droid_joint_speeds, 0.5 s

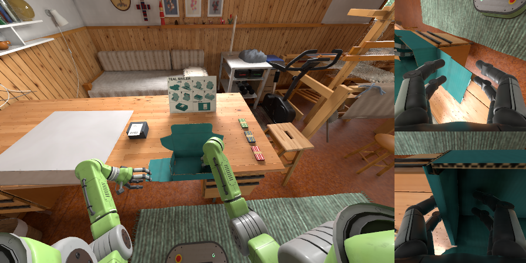R joints -14 -15 57 69 33 -118 -38, 527 -117 880, 27 -6 -96, 0 100 -7, 46, tips 19 -31 147, 18 31 146, -18 31 146, -18 -31 146. L joints 33 -19 65 56 101 -149 -37, 441 251 895, 12 -64 -76, -17 74 -65, 58, tips 18 37 147, 18 -37 147, -18 -36 146, -18 37 146. Torso joints 720. Base. Head -4 45. Camera 109 -6 1575, 71 -5 -71, -7 -100 0

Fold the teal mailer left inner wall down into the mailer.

[0.00, 0.00, 0.00, 0.00, 0.00, 0.00, 0.00, 0.44, 0.000, 0.000, 0.000, 0.000, 0.000, 0.000, 0.000, 0.000, 0.000, 0.000, 0.000, 0.000, -0.13, 0.00, -0.15, 0.11, -0.16, 0.22, -0.12, 0.54, 0.000, 0.000, 0.000, 0.000, 0.000, 0.000, 0.000, 0.000, 0.000, 0.000, 0.000, 0.000, 0.000, 0.000, 0.000, 0.000, 0.00, 0.00]
